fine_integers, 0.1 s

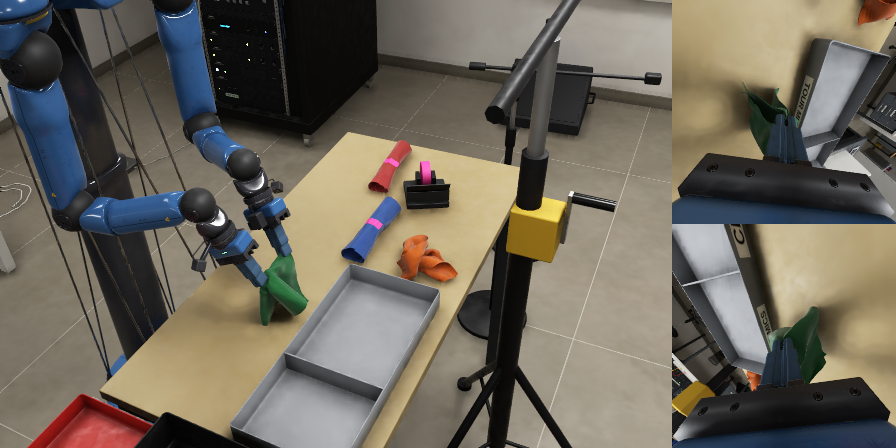R 469 -120 141, 46 14 -87, -88 0 -47, 2. L 467 -9 140, 46 -14 -88, 89 0 46, 3. Base. Camera 1218 -1035 1165, -40 69 -60, 88 47 -6
46904,-11953,14083,-19283,18629,-3415,224,46692,-895,14010,19284,18693,3373,266,0,0,0

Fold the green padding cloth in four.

45328,-12023,13162,-19330,18686,-3338,405,45215,-961,13189,19327,18749,3289,87,8,11,3
